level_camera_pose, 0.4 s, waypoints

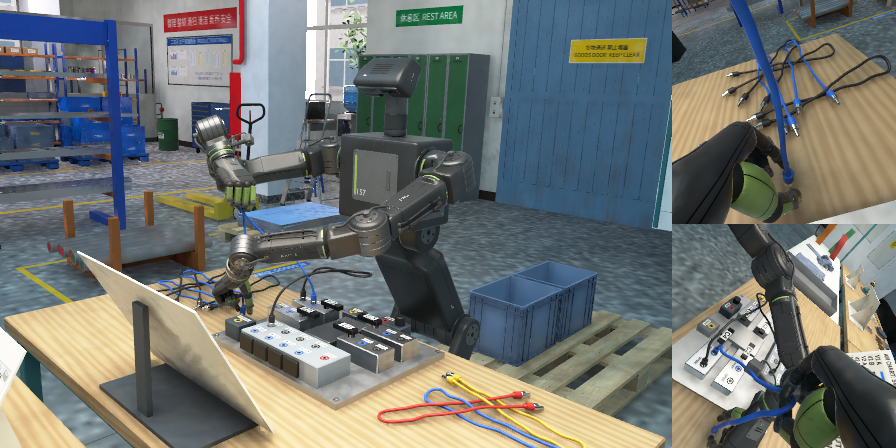R -221 323 1477, 1 100 0, 70 0 -71, 0, tips 16 40 106, 19 49 108, 6 45 63, -10 43 56, -22 42 51. L -223 576 1494, 27 93 23, 79 -8 -61, 14, tips 15 -27 125, 15 -68 126, 7 -43 74, -10 -41 66, -22 -39 59. Base. Camera 612, 1 23 97, 100 -3 0
R445581619501600500570500429000t500500500i500500500m500500500r500500500l500500500 L444644624527593523579492439014t500500500i500500500m500500500r500500500l500500500 B500500500

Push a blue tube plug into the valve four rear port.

Rt502505497i502493495m500499501l501500500 L444644624527593523579492439000t500489500i501511500
